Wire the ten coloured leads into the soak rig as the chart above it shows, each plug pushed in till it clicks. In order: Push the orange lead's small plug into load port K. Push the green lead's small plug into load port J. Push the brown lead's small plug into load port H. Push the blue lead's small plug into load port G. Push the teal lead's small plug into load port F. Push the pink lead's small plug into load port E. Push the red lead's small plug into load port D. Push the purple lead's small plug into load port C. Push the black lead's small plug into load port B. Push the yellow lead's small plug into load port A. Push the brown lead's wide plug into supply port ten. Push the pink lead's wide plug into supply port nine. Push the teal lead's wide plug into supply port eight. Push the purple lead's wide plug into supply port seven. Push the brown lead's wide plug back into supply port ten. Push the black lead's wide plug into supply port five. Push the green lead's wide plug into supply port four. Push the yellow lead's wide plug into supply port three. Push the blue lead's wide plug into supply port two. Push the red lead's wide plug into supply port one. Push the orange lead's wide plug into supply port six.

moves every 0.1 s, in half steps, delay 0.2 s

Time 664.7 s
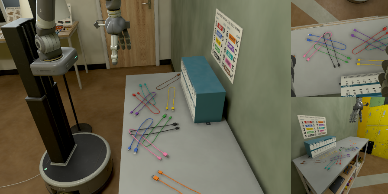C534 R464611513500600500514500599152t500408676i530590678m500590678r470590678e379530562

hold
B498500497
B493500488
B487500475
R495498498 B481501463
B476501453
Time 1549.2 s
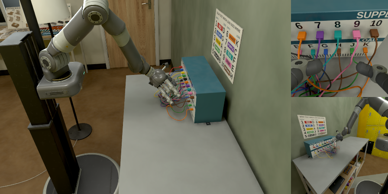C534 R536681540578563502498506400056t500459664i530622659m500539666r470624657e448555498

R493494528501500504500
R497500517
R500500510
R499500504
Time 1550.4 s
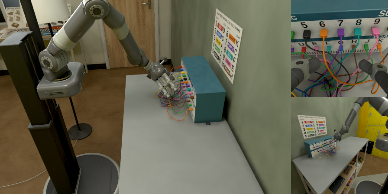C534 R534679553575566502497507400069t500454673i530622659m500546676r470624657e447551506

R499502537501500504500t500501500
R499502529t500501500
R499500518501500504500t500499500
R499500508t500499500
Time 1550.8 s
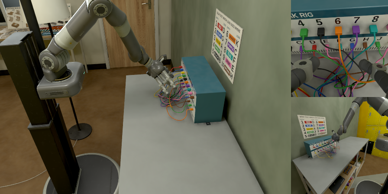C534 R533679562573568502497507400070t500452674i530622659m500546677r470624657e449552513

R499498504500500502500
hold
hold
hold
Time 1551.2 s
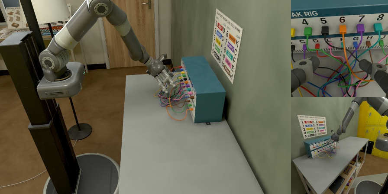C534 R533680563572570502496507400071t500452674i530622659m500546677r470624657e449552515

R500502500t500497502m500503502
R500504500t500496502m500504502
R500504500t500495501m500505501
R500504500
Rt500495500m500505500
R500504500500500498500
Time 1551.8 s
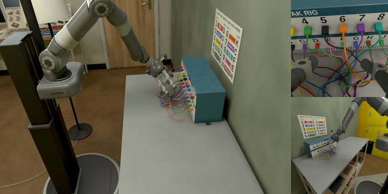C534 R533680564572570502496507400078t500448676i530622659m500550678r470624657e449552515

R498504500t500494500m500506500
R498504500t500496500m500503500
R500502500t500493500m500506500
R500502500t500496500m500504500
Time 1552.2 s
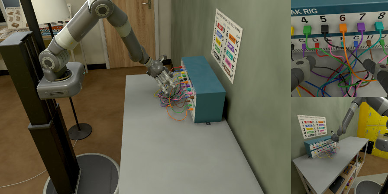C534 R533681564572569502496507400088t500444676i530622659m500555678r470624657e450553515

R500504502t500493500m500506500
R500504500t500496500m500503500
R500504500t500493500m500506500
R498504500t500497500m500503500
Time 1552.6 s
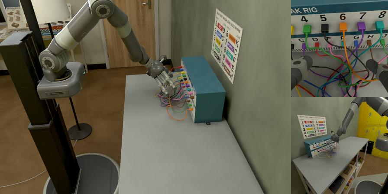C534 R533682564572569502496507400099t500438676i530622659m500560678r470624657e450553515

R498504500t500493500m500507500
R500504500t500497500m500503500
R500504500500502498500t500493500m500507500
R500504500t500497500m500503500
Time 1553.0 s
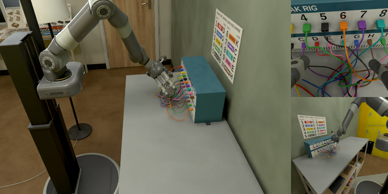C534 R532683564572569502497507400110t500433676i530622659m500566679r470624657e451554515

R498504500t500492500m500507500
R500502500t500496500m500503500
R500502500t500492499m500507499
R500504500t500497499m500503499
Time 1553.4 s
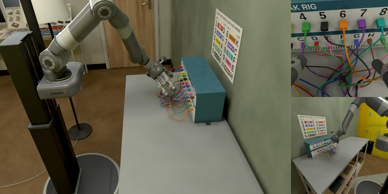C534 R532684564573568502496507400121t500427676i530622659m500572679r470624657e452555515

Rt500493500m500507500
R500504500t500497500m500502500
R498504500t500494500m500507500
R498504502t500497500m500502500
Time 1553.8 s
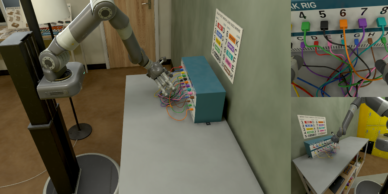C534 R532684564573568502496507400133t500421676i530622659m500578678r470624657e452556515

R498504502500500498500t500493500m500507500
R500504500t500497500m500501500
R500504500t500495501m500507500
R500504500t500496501
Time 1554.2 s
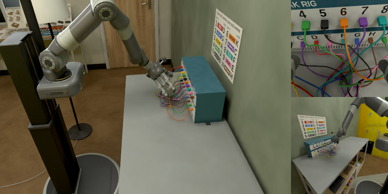C534 R532685564573568502496507400146t500415676i530622659m500584678r470624657e453557515

Rt500495500m500504500
R500504500
R504510501
R513518502
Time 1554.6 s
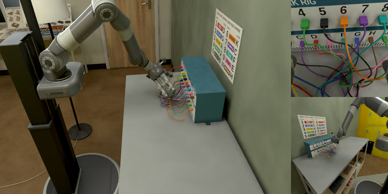C534 R532686564574568501496507400152t500409676i530622659m500591678r470624657e454557515

R520526500e523530492
R522530500
R524526500
R521522502
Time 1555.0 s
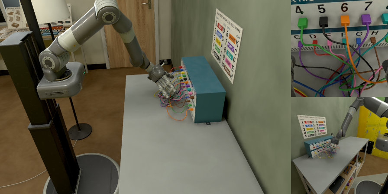C534 R535690565573568501496507400152t500407676i530623659m500591678r470624657e457561515

R511512502
R504502499502500498500
hold
hold
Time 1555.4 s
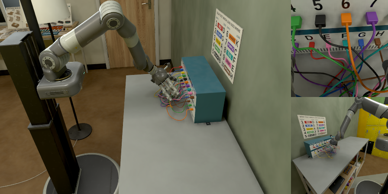C534 R539695565574568501496507400152t500407676i530623659m500591678r470624657e460567515

R506506501
R513512502
R514516501
R516516501
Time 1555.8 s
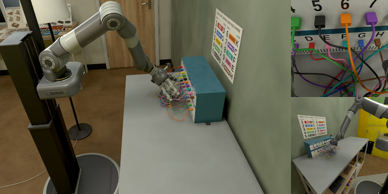C534 R540695565574567502496507400152t500407676i530623659m500591678r470624657e461567514

R516514499
R516512499
R512510500i500504496
R506506501
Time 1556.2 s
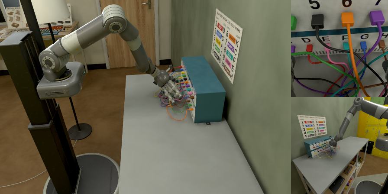C534 R543699565574567502496507400152t500407676i530623659m500591678r470624657e463571515

Ri500504495
R502500500i500505495
Ri500503496
Ri500504495
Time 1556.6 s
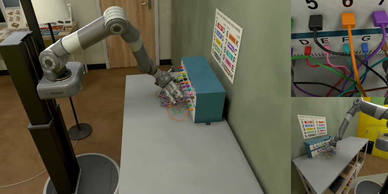C534 R545700565574567502496507400152t500407676i530624658m500591678r470624657e464573515

Rt500502500i500502497m500499500
R502500500t500504501i500500499m500494502r500499501
R506500501t500503500i500502498m500497500r500500499
R508502501t500501501i500502498m500497501r500499500
R508502499t500502501i500501500m500497501r500498502
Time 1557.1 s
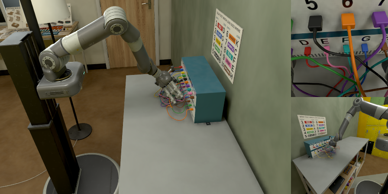C534 R545700565574567502496507400152t500409676i530622659m500589678r470624657e464573515

Rt500501500i500504497m500499500r500503497
Rt500503501i500501499m500497501r500503498
Rt500500499i500503497m500500499r500505496
Rt500502499m500498499
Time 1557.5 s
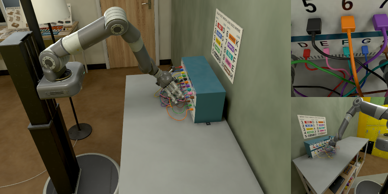C534 R547700565574567501496507400150t500411677i530622659m500585680r470620661e464573516

Rt500502499
Rt500500499i500501500r500501499
Rt500502501i500495504m500497501r500498501
Rt500501500i500499501m500499500r500502498
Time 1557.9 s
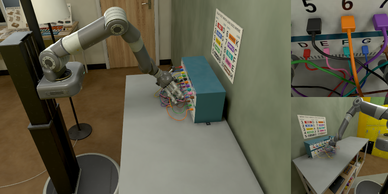C534 R547700565574567502496507400145t500414677i530624657m500583679r470623658e464573515

Rt500503501i500498502m500496501r500500499
Rt500501499i500504496m500502499r500505495
Rt500502500i500502498m500497500r500503497
Rt500502499i500503497m500500499r500506495
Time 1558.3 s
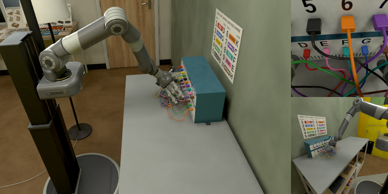C534 R547700565574567502496507400142t500415677i530621661m500581679r470620661e464573515

Rt500501500i500503497m500498500r500505495
Rt500502500i500501499m500497500r500502498
Rt500501500i500504496m500499500r500503497
R502500498t500503501i500502498m500496501r500498502
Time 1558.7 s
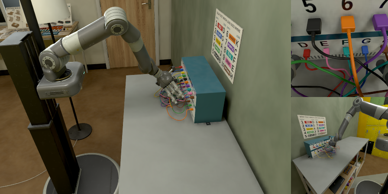C534 R547700565574567502496507400138t500417676i530620661m500579679r470622659e464573515

Rt500500499i500505496m500501500r500502498
Rt500502500i500502498m500497500r500498502
Rt500501499i500505496m500501499r500503498
Rt500502500i500503497m500498500r500501500
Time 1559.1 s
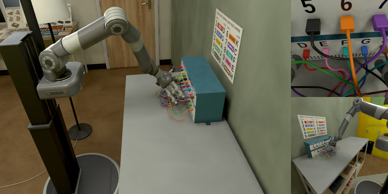C534 R547700565574567501496507400134t500419677i530620661m500577679r470622659e464573515

Rt500502499i500504496m500499499r500501498
Rt500502500i500503497m500497500r500500499
Rt500503501i500500499m500496501r500496504
Rt500501500i500504496m500499500r500501499
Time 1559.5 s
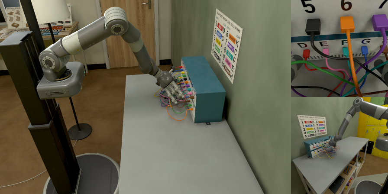C534 R547700565574567502496507400129t500422676i530621661m500575678r470623658e464573515

Rt500502500i500502498m500496500r500497503
Rt500500499i500506495m500502499r500502498
R500500498t500503500i500504497m500497500r500502498
Ri500505495m500500499r500505495
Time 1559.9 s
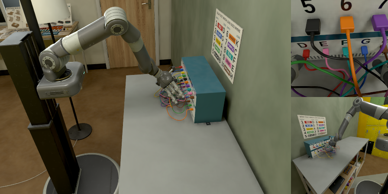C534 R547700565574567501496507400124t500424676i530619662m500571679r470619662e464573515

Ri500502498m500496500r500503497
Rt500499500i500502498m500501500r500505495
Rt500503500m500499500
Rt500502500i500499501m500496500r500504496
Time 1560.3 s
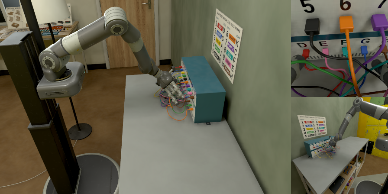C534 R547700564574567502496507400121t500426676i530623658m500570678r470619662e464573515

Rt500503500i500501499m500499500r500505495
Rt500503500i500499501m500496500r500504496
Ri500501499m500498500r500506495
Rt500501500m500497500
Rt500503500i500496503m500495500r500502498
Rt500501500i500501499m500499500r500502498
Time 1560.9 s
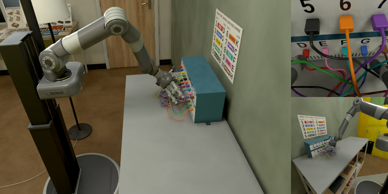C534 R547700564574567502496507400114t500429676i530623658m500566678r470621661e464573515

Rt500503500i500498502m500495500r500499500
R500500498i500503498m500499500r500503498
Ri500501499m500496500r500501499
Rt500503500i500496503m500495500r500496503
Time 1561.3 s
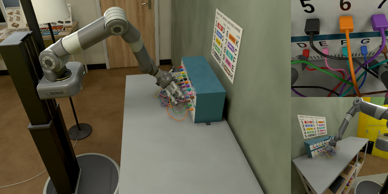C534 R547700564574567502496507400108t500431676i530623659m500563678r470622659e464573515

Rt500505500i500501499m500498500r500501499
Rt500505500
Rt500503500i500501500m500495500r500501499
Ri500501499m500498500r500501499
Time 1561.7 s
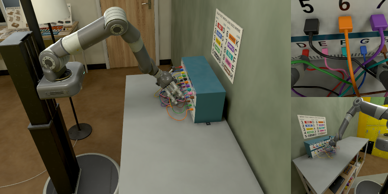C534 R547700564574567502496507400102t500434676i530623659m500560678r470622659e464573515

R502498498t500504500r500501499
Rt500503500m500496500r500501500
Rt500503500i500499500m500495500r500496503
Rt500504500i500504497m500498500r500501500
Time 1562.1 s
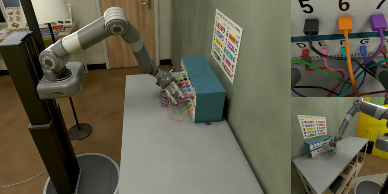C534 R547700564574567502496507400096t500437676i530621660m500557678r470624657e464573515

Rt500501500m500499500r500501499
Rt500503500i500503497m500495500r500499501
Ri500504496m500498500r500501499
R500500498t500505500
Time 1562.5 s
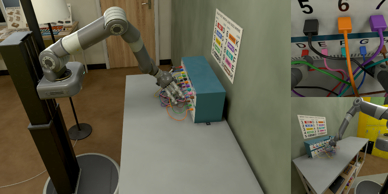C534 R547700564574567502496507400091t500440676i530621660m500554678r470624657e464573515

hold
Rt500501500i500504496m500496500r500500501
Rt500502500i500501499m500494500r500495505
Rt500501500i500504496m500498500r500499501
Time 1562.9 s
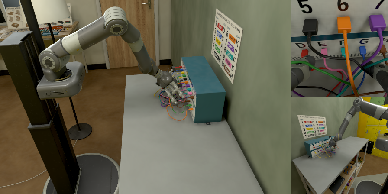C534 R547700564574567502496507400085t500444676i530620661m500552678r470625657e464573515

Rt500504500i500502498m500496500r500498502
Rt500501500i500505495m500499500r500503497
Rt500503500i500503497m500495500r500501499
Rm500502500r500503497
Ri500504496m500503500r500504496
Ri500508492m500504500
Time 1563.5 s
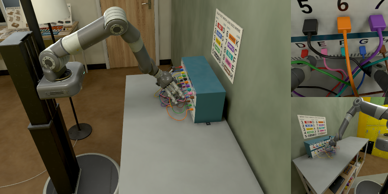C534 R547700564574567502496507400077t500446676i530619662m500546678r470621660e464573515

Rt500501500i500509491m500502500
Ri500510490r500503497
Ri500507492
Ri500508491
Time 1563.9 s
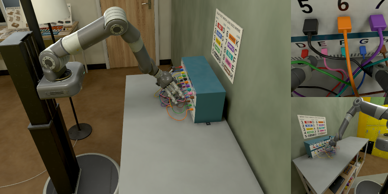C534 R547700564574567502496507400079t500448676i530621660m500550678r470621660e464573515

Rt500502500i500506493m500497500
Ri500503497
R502500498i500502498m500498500
R501502496t500505496i500502498m500495495
Rm500495495
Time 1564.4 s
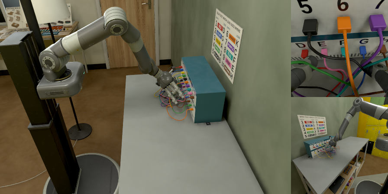C534 R547700564574567502496508400076t500449676i530623658m500549678r470621661e464573514

R504504497t500505494m500494492
R506504499t500505493m500495493
R506504499t500505492m500496492
R504506497t500505493m500496493
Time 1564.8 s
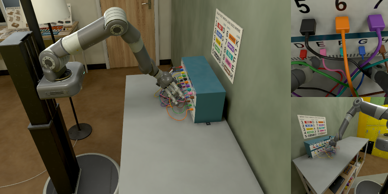C534 R547701563574567502496507400065t500454672i530622659m500542672r470620661e464574514

R504506497t500503495m500496493
R506506497t500503495m500495495
R506508499t500502496m500496497
R506508499t500503496i500502498m500496499
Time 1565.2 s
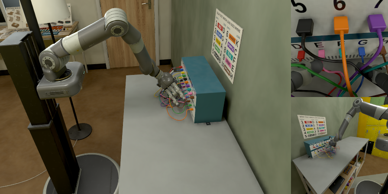C534 R548702563574567501495507400052t500461663i530622659m500536663r470620661e465575514

R506506497t500505500m500499500
Rt500499503i500500499m500496499r500502498
R503502495t500503500i500502498m500495500r500504496
Rt500509499i500503497
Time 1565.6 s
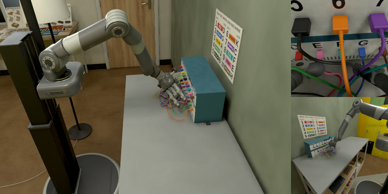C534 R550703562574567501495507400044t500465658i530622659m500532660r470620661e466576514

R502504498m500495500
R502504498t500508499m500495500
R502504498t500508499m500495500
R501504496t500504499m500495500
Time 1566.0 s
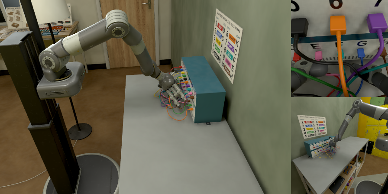C534 R550703562574567501495507400033t500471659i530621660m500527660r470620661e466576514

Rt500507500m500495500
R502502498t500504500m500495500
R502502498t500502500m500495500
R504504497t500502500m500495500
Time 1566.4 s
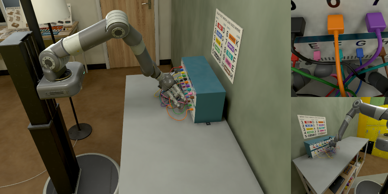C534 R550704561574567501495506400021t500477658i530621660m500522660r470620661e466577514

Rt500503500m500496500
Rt500500499m500499499
Rt500501498i500500499m500497498r500503498
Rt500500499i500503497m500499499r500505495
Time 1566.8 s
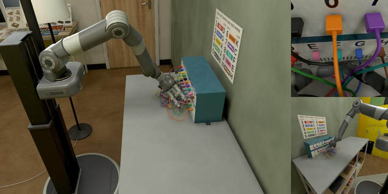C534 R550704561574567501495506400012t500481659i530622660m500516660r470620661e466577514

Rt500501499i500501499m500497499r500503497
R504506499t500501500i500499500r500498502
R506512499i500498502r500493506
R508516499502498502500t500501500i500497502r500492506
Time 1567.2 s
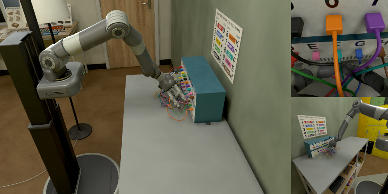C534 R550704561574567500495506400010t500481657i530621660m500515659r470623659e466577514

R510516500t500500501i500505495m500501501r500504496
Rt500501500i500502498m500499500r500504497
R502506502t500501500i500502498m500501501r500508494
Rm500501501r500505496
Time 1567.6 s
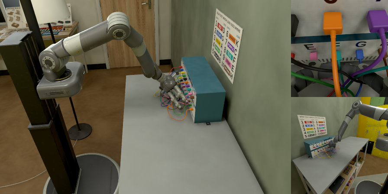C534 R552706560574567500495505400008t500482658i530624657m500514659r470620661e467579515

Rt500501500
Rt500501501m500501501r500503497
R502504500502498500500m500501501
R502504500498498500500i500497503r500501499
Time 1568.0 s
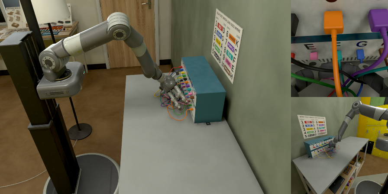C534 R552707561574567500495505400008t500483657i530626655m500514660r470625656e467579515

R502504502496498501500t500501500
R502504502496500501500
Rr500499501
Ri500498502r500498501
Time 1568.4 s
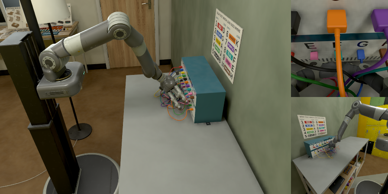C534 R552707561574567498496502400008t500484658i530625656m500515661r470627655e467579516

Rt500503500m500497500r500498501
Rt500505500i500499501m500494500
hold
Rt500505500i500499500m500494499
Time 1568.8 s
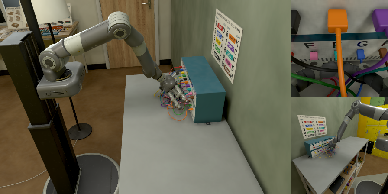C534 R552707561574567498495501400006t500485658i530625657m500514661r470624657e467579517

Rt500499500m500494499
R504502501t500500499m500497498
R509502503t500502498i500497503m500495497r500499502
R511500504r500497503
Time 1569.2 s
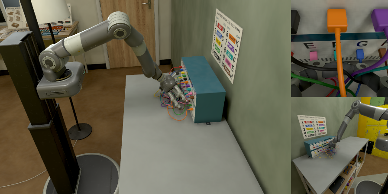C534 R552707560574567497495501400000t500487659i530625656m500510662r470624656e467579517

R511500506i500495505r500494505
Ri500493506r500493506
Ri500493506r500493506
R508502501i500493506r500493505
